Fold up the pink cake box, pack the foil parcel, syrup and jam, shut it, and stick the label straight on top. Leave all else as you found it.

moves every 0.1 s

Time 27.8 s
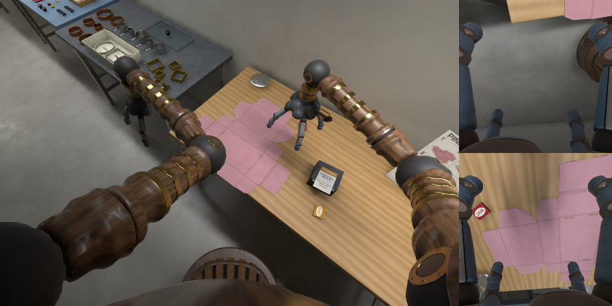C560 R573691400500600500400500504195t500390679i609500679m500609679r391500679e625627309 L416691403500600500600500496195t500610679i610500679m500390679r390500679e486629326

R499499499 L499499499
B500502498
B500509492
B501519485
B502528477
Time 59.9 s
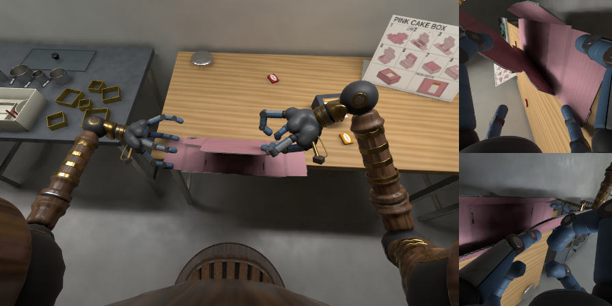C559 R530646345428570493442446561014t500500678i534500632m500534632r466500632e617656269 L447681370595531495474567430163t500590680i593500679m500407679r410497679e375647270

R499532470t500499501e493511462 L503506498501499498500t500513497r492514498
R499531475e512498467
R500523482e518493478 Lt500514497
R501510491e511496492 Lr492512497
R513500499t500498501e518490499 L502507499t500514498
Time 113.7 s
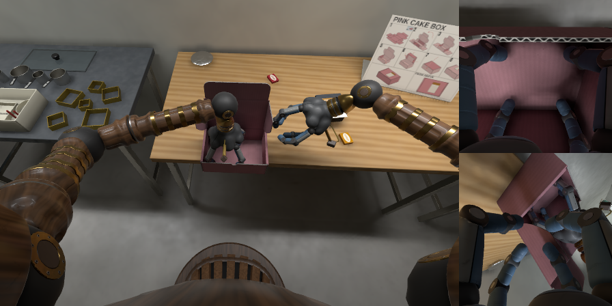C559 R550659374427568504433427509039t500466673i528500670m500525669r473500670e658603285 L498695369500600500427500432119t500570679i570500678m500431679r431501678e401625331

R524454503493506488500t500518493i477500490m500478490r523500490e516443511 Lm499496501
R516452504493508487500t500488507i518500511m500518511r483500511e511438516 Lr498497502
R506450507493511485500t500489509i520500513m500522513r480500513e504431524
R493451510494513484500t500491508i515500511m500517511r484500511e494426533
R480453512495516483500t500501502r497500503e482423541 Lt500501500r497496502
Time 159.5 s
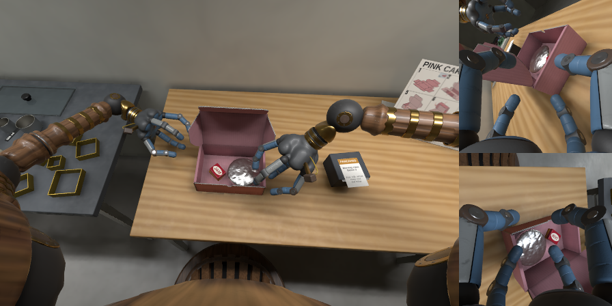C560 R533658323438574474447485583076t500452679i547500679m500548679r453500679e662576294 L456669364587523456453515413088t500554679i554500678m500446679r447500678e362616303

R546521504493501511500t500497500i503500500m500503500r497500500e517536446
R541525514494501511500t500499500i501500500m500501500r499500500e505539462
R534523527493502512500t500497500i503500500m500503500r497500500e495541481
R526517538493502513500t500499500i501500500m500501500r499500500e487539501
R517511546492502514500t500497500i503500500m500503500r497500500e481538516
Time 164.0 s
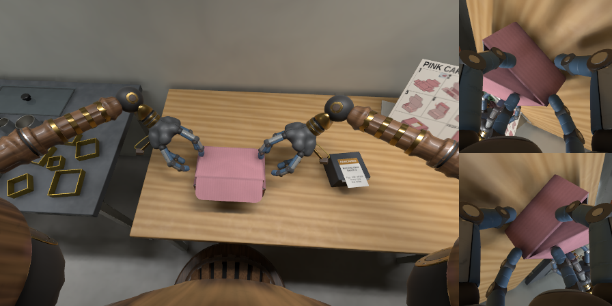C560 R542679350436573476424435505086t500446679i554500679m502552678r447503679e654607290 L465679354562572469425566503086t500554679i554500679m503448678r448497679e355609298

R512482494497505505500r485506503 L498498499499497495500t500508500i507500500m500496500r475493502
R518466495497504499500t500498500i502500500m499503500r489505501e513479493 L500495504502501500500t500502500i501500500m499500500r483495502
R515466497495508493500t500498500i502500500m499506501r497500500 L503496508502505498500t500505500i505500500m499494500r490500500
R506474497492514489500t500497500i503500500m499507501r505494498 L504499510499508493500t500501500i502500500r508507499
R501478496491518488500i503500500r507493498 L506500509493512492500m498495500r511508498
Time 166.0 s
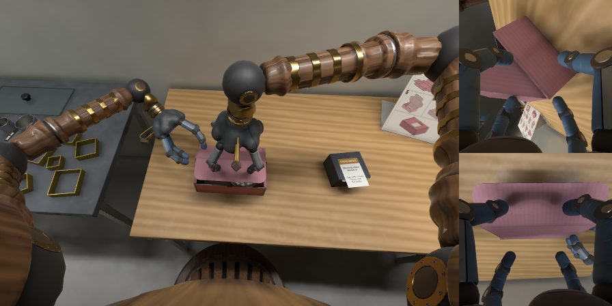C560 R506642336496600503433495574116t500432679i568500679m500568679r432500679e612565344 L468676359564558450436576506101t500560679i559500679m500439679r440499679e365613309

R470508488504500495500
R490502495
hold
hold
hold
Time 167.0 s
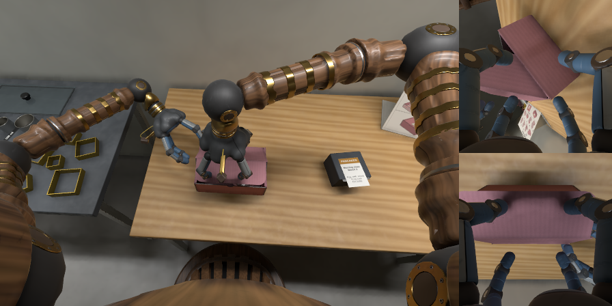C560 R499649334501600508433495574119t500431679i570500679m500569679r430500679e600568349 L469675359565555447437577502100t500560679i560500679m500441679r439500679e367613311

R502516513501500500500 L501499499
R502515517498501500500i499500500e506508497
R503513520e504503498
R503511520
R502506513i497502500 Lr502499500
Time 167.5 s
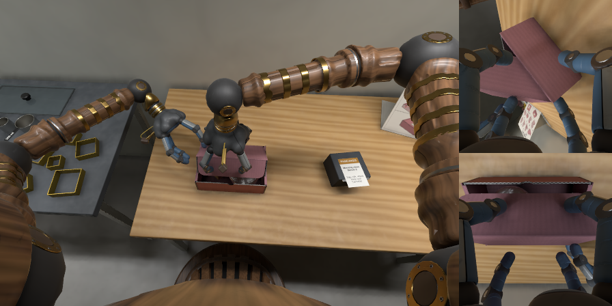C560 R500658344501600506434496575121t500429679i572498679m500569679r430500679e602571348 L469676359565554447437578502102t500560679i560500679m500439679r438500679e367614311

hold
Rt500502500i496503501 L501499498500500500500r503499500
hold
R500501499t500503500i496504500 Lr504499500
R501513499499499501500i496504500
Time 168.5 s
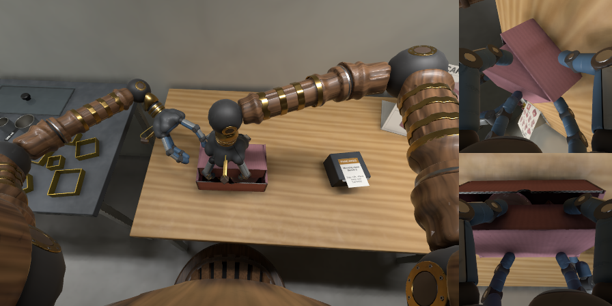C560 R500669343501599512432492573120t500430679i570500679m500570678r429501679e601578348 L469676359566555448437578502102t500560679i560500679m500439679r438500679e367614310

R500509490 L495495503r506499499
R500508485498500500500 L487489509r507499499
R500510483i496504499r503497500 L472481510e492486502
R500510483496500501500m505496501r505495500 L462477507r499500500e486482497
R500510488493500501500t500504499i494501499m504493500r506496500 L474483503r496501501
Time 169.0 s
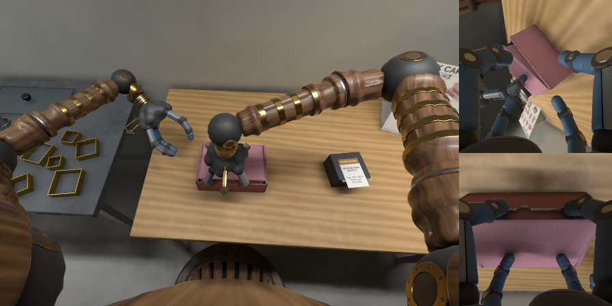C560 R500674336501599510432493573121t500431679i568503679m499572679r428501679e600581347 L456668363566555448437578502102t500561679i560500679m500439679r443499678e363608309

R500509496490500500500t500499500i501498500m503496500r504498500 L492494500
R501505499
R502502499497500501500 Lr499500500
Rm501498501
Rr499500501
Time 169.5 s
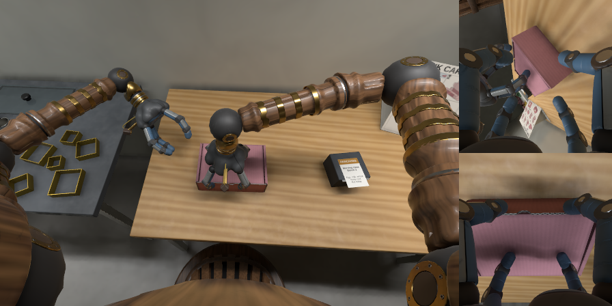C560 R500675336500600503432497573121t500430679i569500679m500571679r431500678e601584346 L455668363565554447437578502102t500561679i560500679m500439679r440500679e362608309

hold
L501499499
Rm501497500 L502499499
L503499499
hold
Rr498499500
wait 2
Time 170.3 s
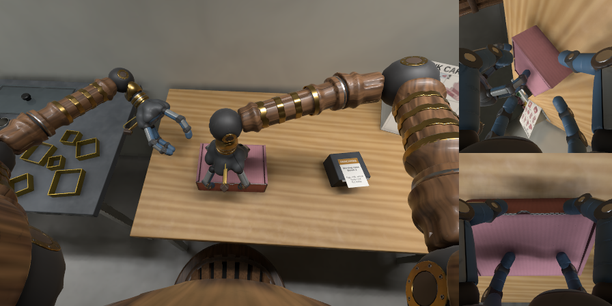C560 R500675336500600504432497573120t500430679i569500679m500570679r431500679e601583346 L456668363565554447437578502102t500561679i560500679m500439679r440500679e362608309

R501479500500500500500r498499501e499485503 L493494504501494505500t500498500i498500500m500501500r502500500
R503460503501499499500t500503500i497500500m500496500r502500501 L485490510503488510500t500492498i490500498m500510498r510500498
R513464506503493497500t500504500i494500500m499495500r506500500 L481487512504486512500t500497500i497500500m500502500r503500500
R526480507505488494500t500511499i484500498m499485498r518501498 L482488512504486512500t500495500i495500500m500505500r505500500
R532491509507486493500t500504500i497500500m500497500r503500500 L483488513503486512500t500496501i496500501m500504501r504500501e485475493
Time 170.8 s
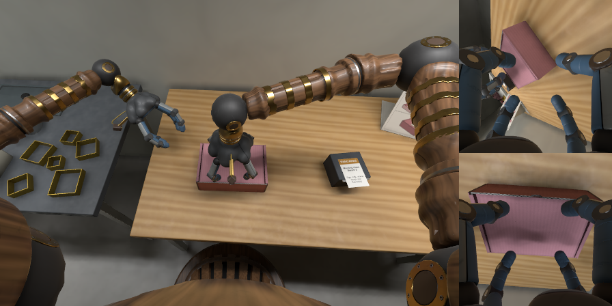C560 R504663339503600507427497568112t500434679i565500679m500565679r434500679e605572347 L449664368565566461427568493092t500556679i555500679m500444678r445500679e355599304

R533497510507486493500t500505499i494500499m500494499r506500499 L484488513503486512500t500493500m500507500r507500500e486474494
R534500510507485493500t500501501i502500501m500502501r499500501 L484489513504486511500t500495500i495500500m500505500e487475493
R533500509507485492500t500502500i498500500m500498500r503500500 L483489513504486511500t500494500i494500500m500507500r505500500
R532500508508486492500t500502500i496500500m500496500r504500500e510478496 L482488513504486512500t500495500i494500500m500505500r505500500
R532500508508486493500t500511498i484500497m500484497r516500497 L483488513504486512500t500493500i493500500m500507500r507500500
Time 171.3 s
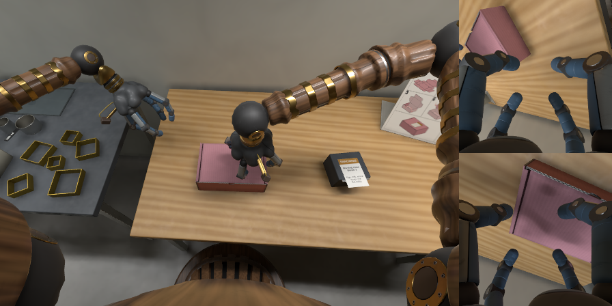C560 R524662345512596524410501543098t500440679i558500678m500558678r442500679e612560344 L438658377554582484417550474073t500546679i547500679m500453679r453500679e347585300

R533500509507486493500t500505500i497500500m500497500r504500500 L484489513503486512500i494500500
R534501509507486493500t500504501i497500501m500498501r503500501 L484489513503486512500t500495500i492500500m500507500r507500500
R534501509508485493500t500501501i498500501m500499501r502500501e514482490 L484488513504486511500t500495500
R533500509508485492500t500509498i485500497m500485497r514500497e513480491 L484488512504486511500t500493500i492500500m500507500r507500500
R533500509507486492500t500504500i497500500m500497500r503500500e513481490 L484489513504486512500m500510500
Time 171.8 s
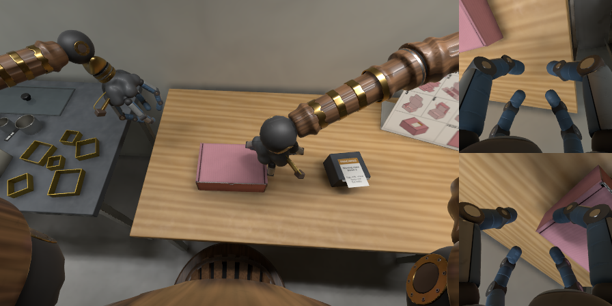C560 R542662352515589542402509516079t500450678i547500678m500548678r453500678e621550339 L427653386537593502418533454055t500537679i537500679m500462679r462500679e344570299

R533501509507486493500t500506499i494500499m500495499r506500499e515482488 L485490512503487511500t500495500i494500500m500505500r505500500
R534501508507486493500t500513496i485500495m500485495r517500494 L492494507502492507500t500495500i495500500m500505500r505500500
R534500509508486493500t500503500i498500501m500498501r502500501 L498497501t500495498i493500497m500506497r507500497
R533500509508485493500t500500502m500501503e530499477 Lt500488494i482500491m500519492r518500492
R533501509507485493500t500500501i499500501m500499501r501500501e535504472 Lt500498499i497500499m500502499r503500499
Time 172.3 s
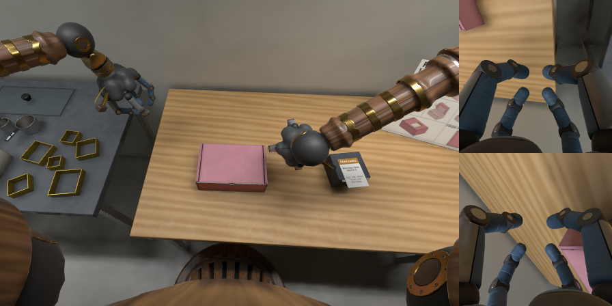C560 R560662358513581558403522490063t500458678i539500677m500540678r461500677e633543330 L423651390526596508421526444033t500527677i525500676m500475676r474500676e344562300

R534502508507486493500t500513496i482500493m500482493r518500493e538507468 Lt500495498i492500497m500507497r508500497
R534501509508486493500t500502501i498500501m500497501r503500501e542512461 Lt500492496i488500494m500511494r512500494
R534501509508486494500t500500502i502500503m500502503r497500503e544515453 Lt500505503i508500504m500493504r494500504
R534501508508486494500t500499503i504500505m500504505r496500505e543514448 Li513500506r489500506
R534500505508485493500t500503501i499500502m500499502e540512444
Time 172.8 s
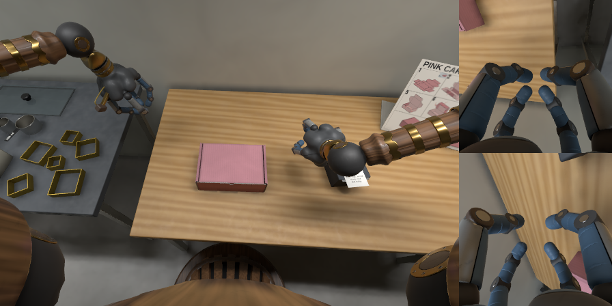C560 R577663364505571571413537469053t500463679i535500679m500535679r465500679e655548307 L422650390526596508421526445032t500527678i524500677m500475677r476500677e344562300

R533501500508485493500t500505500i496500500m500495500r504500500e538513439 Lm500495502
R533500494508485494500t500505500i495500500r504500500e533514433
R532500489508485494500t500504499i494500498m500494498r506500498e530514427
R532500486508486494500t500511495i482500492m500482492r518500492e527515420
R530500485507487494500t500504500i497500500m500497500r503500500e518510429
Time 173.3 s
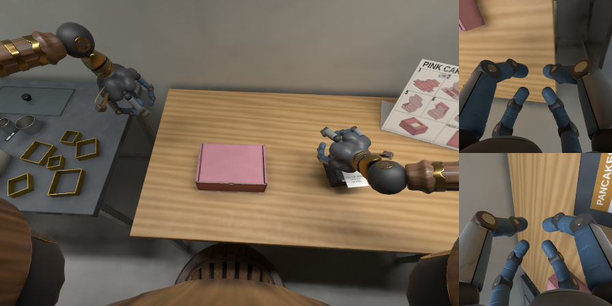C560 R594663362492560580430554453035t500471677i525500677m500526677r475500677e672555270 L422651390526596508421526445040t500530679i530500679m500470679r471500679e344563301

R519500489505491496500t500505498i493500497m500493497r507500497
R506500496502497499500t500512494i483500491m500484491r517500491
Rt500497501i504500502m500504502r496500502
Rt500503500i496500499m500496499r504500499
Rt500492505i513500507m500513507r487500507
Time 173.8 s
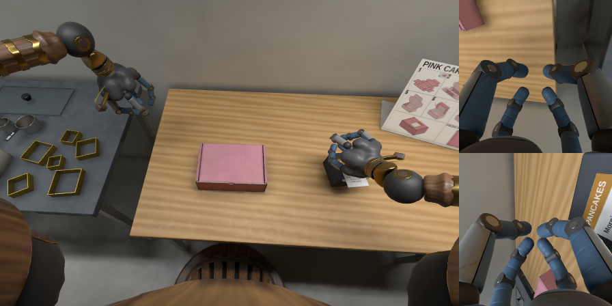C560 R599663360488557581436558450022t500477676i518500675m500519675r482500675e674556259 L422651390526596508421526444040t500530679i530500679m500470679r471500679e344562301

Rt500501500i499500500m500499500r501500500
R501499497t500496503i509500504m500508504r491500504
L499499498
R500499499
Rt500499500
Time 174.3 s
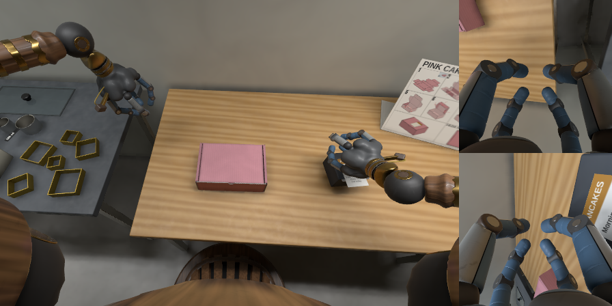C559 R599663359488557581436558450032t500474679i526500678m500525678r475500678e674555259 L422650390526596508421526445040t500530679i530500679m500470679r471500679e344562301

hold
hold
B497498500
B487494500
B474488499
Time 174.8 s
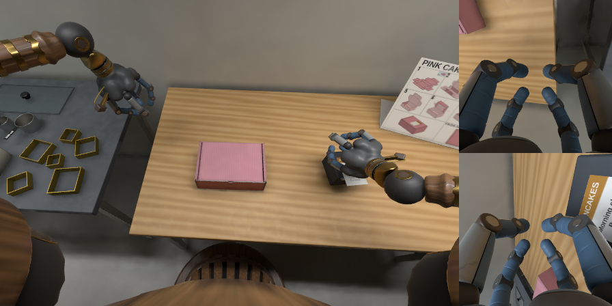C560 R599663358489558581436558450033t500473679i527500679m500526679r473500679e675555258 L422651389526596508421526444040t500530679i530500679m500470679r471500679e344562300

B461482499
B452477498
B448475498
R501500499 B449475498
B453477499
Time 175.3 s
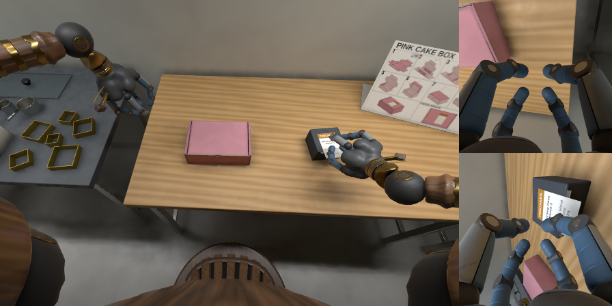C559 R599662359488557581436558450033t500473679i527500679m500526679r473500679e673555262 L422650390526596509421526445040t500530679i530500679m500470679r471500679e342562304

B462481499
B473487499
B486494499
hold
hold
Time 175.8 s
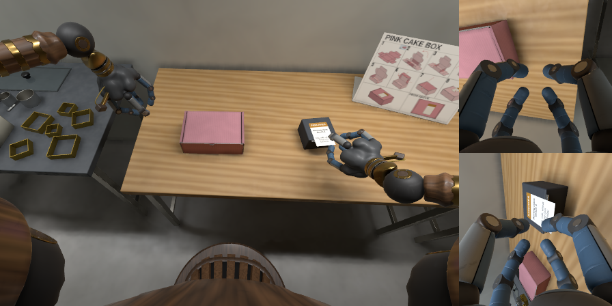C559 R599663360488557581436558450033t500473679i527500679m500526679r473500679e674556260 L422650391526596508421526444040t500530679i530500679m500470679r471500679e344563302

hold
hold
hold
hold
hold
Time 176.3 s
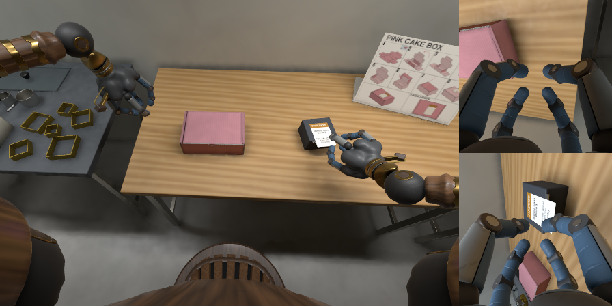C559 R599662359488557581436558450033t500473679i527500679m500526679r473500679e674555259 L422650390526596508421526445040t500530679i530500679m500470679r471500679e343562301

hold
hold
R499502499
R499518500500501500500
R498534503500502500500
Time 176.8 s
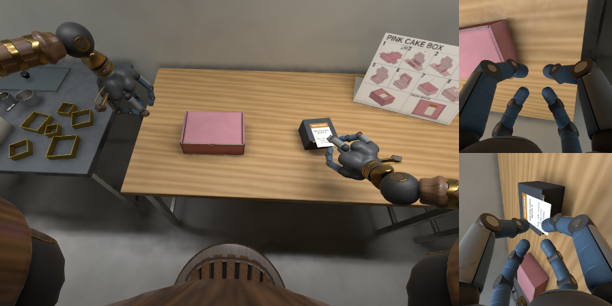C559 R599668360489557581435558451033t500473679i527500679m500526679r473500679e675559259 L422650390526596508421526445040t500530679i530500679m500470679r471500679e344562301

R496537512e497549506
R496530519500501500500t500503500i498500500m500498500r503500500e496543506
R498517517t500502499i497500499m500497499r503500499e496524509
R498505511t500508496i488500494m500488494r512500494
R499500505t500503500i497500500m500498500r503500500
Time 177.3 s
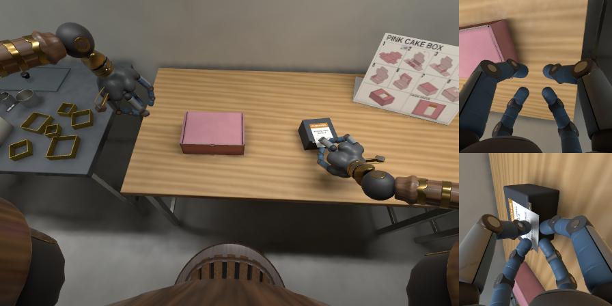C559 R597680367490557581435558451021t500479676i520500676m500519676r480500676e673576262 L422651390526596508421526445040t500530679i530500679m500470679r471500679e344562301

Rt500505498i493500497m500493497r508500497
Rt500510495i486500492m500486492r514500492
Rt500501502i500500502m500500502r500500502
Ri508500504m500509505r492501504
Rt500495503i505500503m500505503r497502502
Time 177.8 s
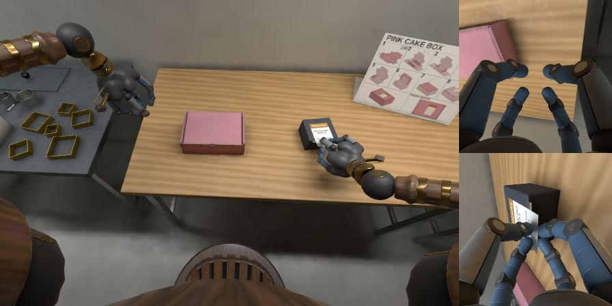C559 R597679368490557581435558451017t500482678i516501676m500518677r482499677e673576263 L422651390526596508421526445040t500530679i530500679m500470679r471500679e344562301

Rt500506495i492499495m500490493r510501493
Rt500514490i480498488m500477486r523500486
Rt500514491i480499487m500478486r522500486
Rt500509494r519502488
Ri485500490m499485491
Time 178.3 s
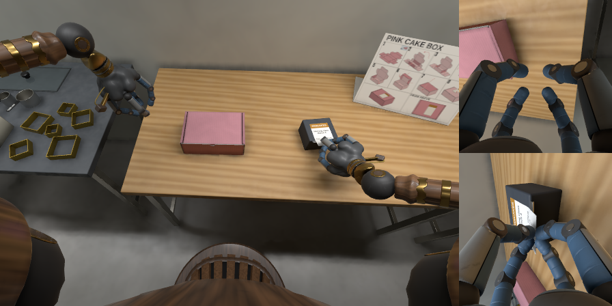C559 R597679368490557582435558452004t500487673i512500673m501511672r487497673e673576263 L422651390526596508421526445040t500530679i530500679m500470679r471500679e344562301

hold
hold
Rm500486490
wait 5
R501501498
R501496500
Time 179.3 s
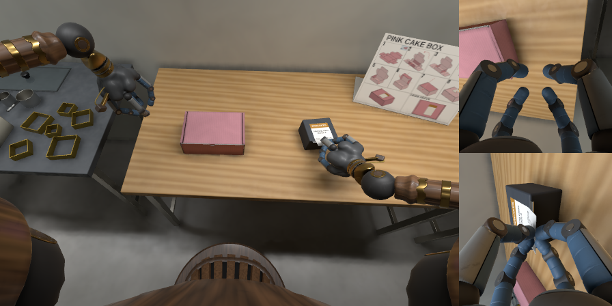C559 R597679368490556582435558452004t500487673i512499673m500510672r487497673e673577263 L422651390526596508421526445040t500530679i530500679m500470679r471500679e344562301

R500490501
R500483502
R500477504
R499473506t500505497i491501494m501490494r512502493
R498471509t500503498i493502496m501493496r509502494
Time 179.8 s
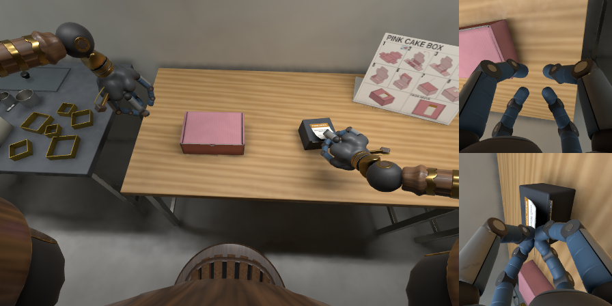C559 R597669370490557581435558451002t500488673i510499672m499510672r489498673e673567266 L422650390526596508421526445040t500530679i530500679m500470679r471500679e344562301

R498468511t500502499i495502497m501495497r507502495
R498468510
R499479506
R499492501
Rt500504498i493501496m500493496r509501495
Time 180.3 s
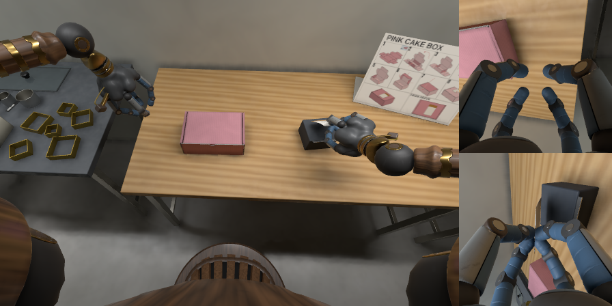C560 R596657374490558581435558451003t500487673i511499672m500510672r488498673e673554270 L422651390526596508421526445040t500530679i530500679m500470679r471500679e344562301

hold
Ri493501497
Rr509502495
R501500500
hold
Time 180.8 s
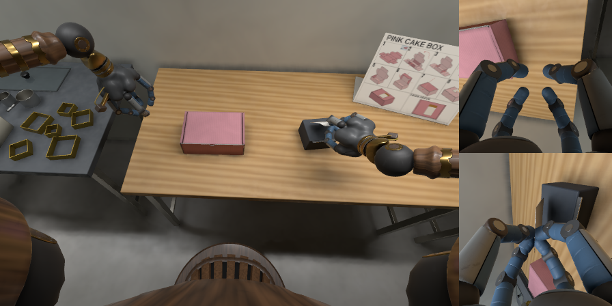C559 R596657375490557581435558451003t500487673i511500673m499510672r488498673e672555269 L422651390526596508421526445040t500530679i530500679m500470679r471500679e344562301

hold
hold
R477499500500501500500 L522499506495499503500
R454498502500502500500 L545499513491498506500e535493557
R446499504500502500500t500506497i491501494m501490494r512501493 L556500517489498507500e547490565
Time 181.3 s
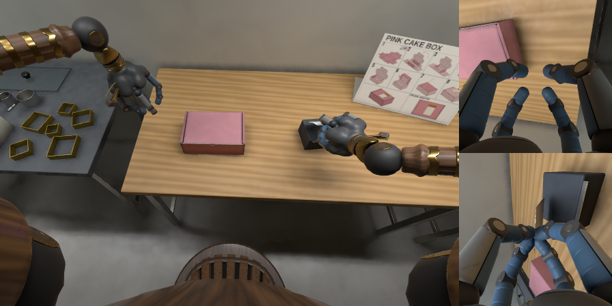C559 R587657376491557582434558452003t500487673i511500673m499510672r488498673e671559279 L432650393522598502421519442040t500530679i530500679m500470679r471500679e351561313

R446498504500502500500t500504498i493501496m501492496r509501495e478526554 L554500516488497507500e550493561
R446497502500502500500e474526554 L553498514489497506500e554498554
R445496500500502500500e470529553 L552498513490498506500e557500552
R445496500501502500500e466531551 L552498513489498506500e563502548
R446497501500502500500t500505497i492501495m501491495r510501494 L552499514489498507500e567506544
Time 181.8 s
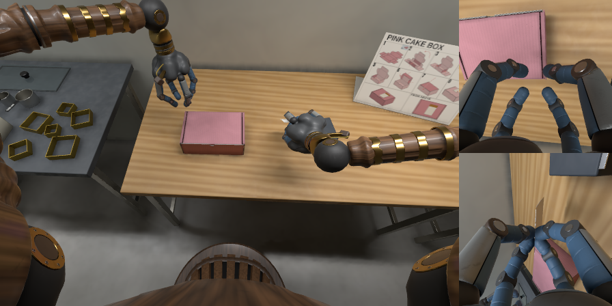C560 R557655376494557582432558455003t500488674i511500673m499510673r489498674e656574306 L460650400511598481423496436040t500530679i530500679m500470679r471500679e380559341

R446498503500502500500t500504498i493501496m501492496r509501495 L553501513490498507500e570508539
R446498503501502500500r509501494 L553501512490497506500e573508533
R448497502501502500500t500505497i491501494m501491494r510501493 L551499512490497506500e576510527
R448497501500502500500t500504497i493501495m501493495r509502494 L548498511491498506500e575519520
R447497501 L531499505494499504500
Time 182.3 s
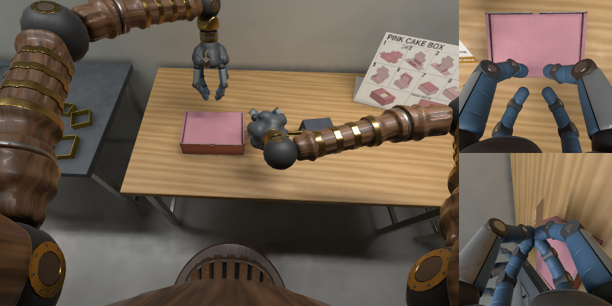C560 R531654378497557582431558457003t500488674i511499673m499510673r489498673e630589328 L485650406501593463427475436040t500530679i530500679m500470679r471500679e419564357

R446498502501501500500 L510501500
R445497502501502500500
R444497501500502500500
R446498501500502500500e443513520
R450498502501502500500
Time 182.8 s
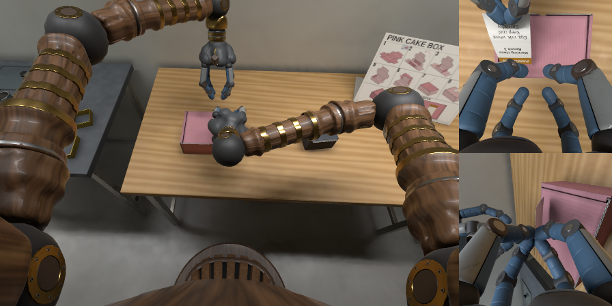C560 R499654379501558582429558460003t500488674i511499673m500510673r489498673e599600342 L491650407499591459428471436040t500530679i530500679m500470679r471500679e424565358

R468499500
R489499499
hold
hold
R501499499
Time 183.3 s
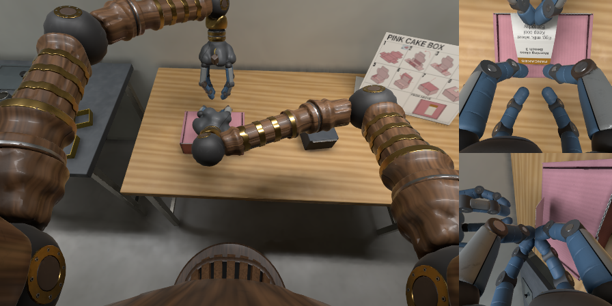C560 R490653379501557582429558461003t500488674i511499673m500510673r489498673e590601344 L491650407499591459428471436040t500530679i530500679m500470679r471500679e424565358

hold
hold
R500499499 L500500499
L500500499
hold
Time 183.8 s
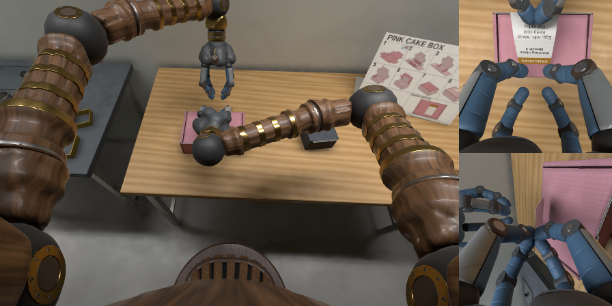C560 R490653379501557582429558461003t500488674i511499673m500510673r489498673e590601344 L491650408499591459428471436040t500530679i530500679m500470679r471500679e424566358

L500499499
hold
R500503502t500507496i487501492m500487492r514501491
R499512506500499500500t500508495i486501491m500486491r515501490
R499519506t500509495i485501491m500485491r516501490 L500504496504500500500
R500521499t500510494i484501489m501483489r518502488 L500514489511500500500
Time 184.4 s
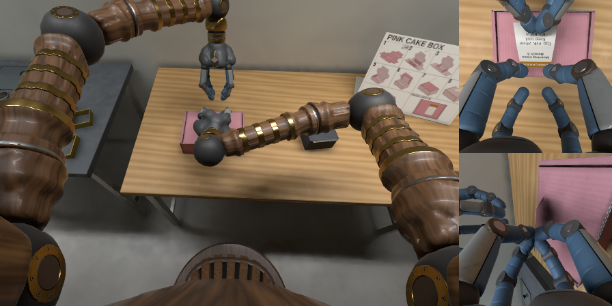C560 R490659381501557582429558460002t500488674i510499673m499509672r489498673e590603343 L490652407499593464429474435040t500530679i530500679m500470679r471500679e422565358

R500521492i484501490m501484490 L499522482517500500500
R500518490i486501490m501485490r516502489 L499525480519500499500e467496492
R500517490t500509495 L500528480518500499500e473498492
R500516493 L500533479518501499500e476504492
R501514496e498505498 L500534481514501499500e484509494
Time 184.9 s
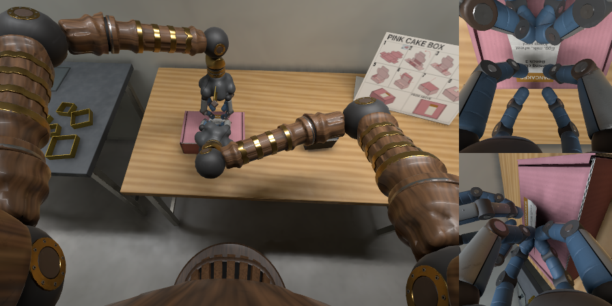C560 R490669378501557582429558460002t500488674i510499672m499509673r489498673e589608341 L490669398499600497428497431040t500530679i530500679m500470679r471500679e405563354

R501507498 L500525489507500499500
Rt500510493i484501489m501483489r518501488 L501514496
L501508497
Rt500513491i480500486m500480485r521501485
Rt500515489i477500483m500476482r524501482
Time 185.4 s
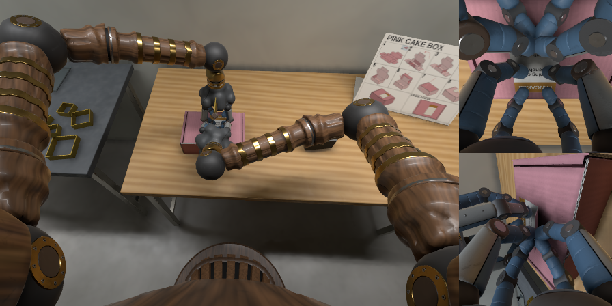C560 R490672378501557582429558460002t500488674i511500673m500510673r490499673e589609341 L491674396500600500428500431038t500528678i529500678m500470679r471500679e403567353

Rt500516488i475500481m500475480r525501480 Lt500502501
Rm500475481r525501481 L500506499t500505502i503500501m500498500r498500500
Rt500516489 L500509499i504500501
Rt500509494i486500490m500485490r514500490 L500511498t500506502
Rt500501499i498500499m500498499r501500499 Lt500506502i505500501r498500500
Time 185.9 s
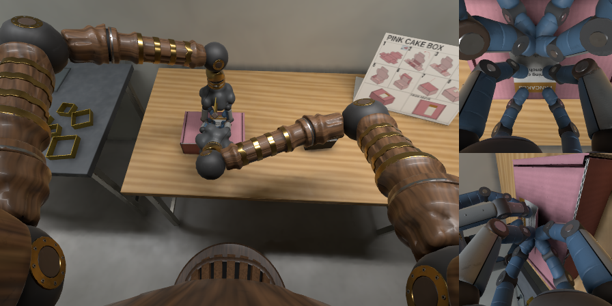C560 R490672378501558582429558460002t500488674i511500673m500510673r489499674e589609341 L491674397500600500428500431040t500529677i529500678m500470678r470500678e403567353

Rt500499500i501500500m500501500r499500500 Lt500507503i505500502
R500497498t500498500i502500500m500503500r498500500 Lt500507503i506499502m500497501
Rt500493502i506499502m499507502r492500502 L499509498t500507503r497499501
Rt500492503i507499503m498508502r491501503 Li505499502r497498502
Ri507499503m498508503 Lt500507503m499495502
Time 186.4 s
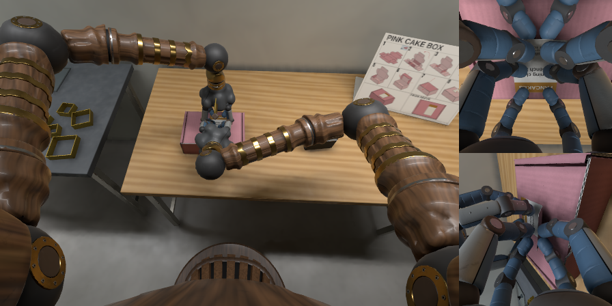C559 R490671378500557582429558460019t500480676i518501676m500519676r481499676e589609341 L491675397500600501428501431040t500530678i531500678m500471677r470501677e403567353

Ri506498503
Rt500499501i506498502m500502501 Li505499503m499494503r496498503
Lt500508503
Ri506497502m500499500 Lm499494503r495497503
R502499499 Lt500507503m499494503
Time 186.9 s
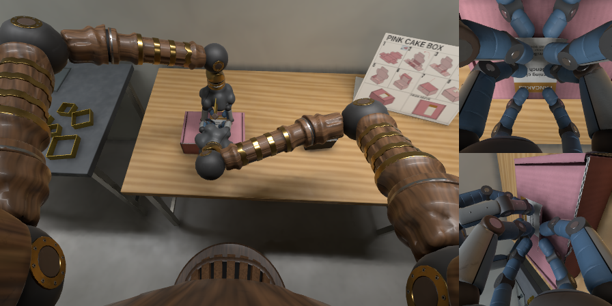C559 R490671378501557582429558460024t500479678i522500677m500522678r479500677e589609342 L491675397500600501428501431042t500532678i531500679m500470678r470500678e403567353

Lm499493503
Rt500498500i500500501m500501500r498500501 Lr494497503
R500500497t500498501m500502501r497500502 Li506500503
R500499493t500497501i500501500m500503501 Lm499492504r494497504
R503496484500502500500r498500501 Lr493497504
